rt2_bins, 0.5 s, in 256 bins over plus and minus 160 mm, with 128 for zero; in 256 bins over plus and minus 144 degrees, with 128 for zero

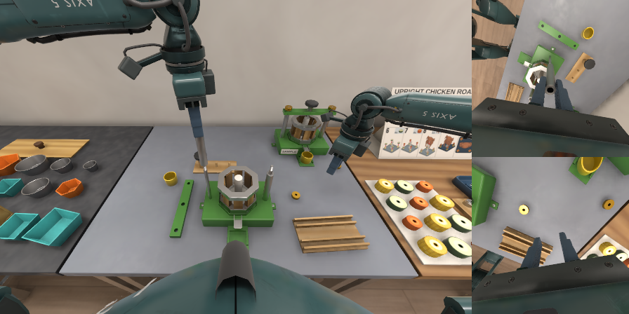R 475 -306 149, 0 0 -100, 70 -72 0, 36. L 427 84 322, 0 0 -100, 97 25 0, 18. Base. Head 0 43. Camera 112 0 528, 73 0 -68, 0 -100 0

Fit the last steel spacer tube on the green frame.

0 128 128 128 128 128 128 172 128 128 120 128 128 128 254 128 128 128 128 128
